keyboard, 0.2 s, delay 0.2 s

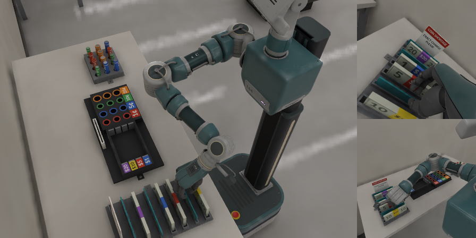R 42 1100 541, -5 100 -2, -91 -6 -40, 14, tips 15 32 125, 24 62 126, 6 61 125, -10 40 67, -21 39 60. Base. Camera 1179, 1 79 61, 100 -1 0

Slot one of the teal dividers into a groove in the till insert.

> f4 x2 thumb 0 3 0 index 0 -3 0 middle 0 -2 0
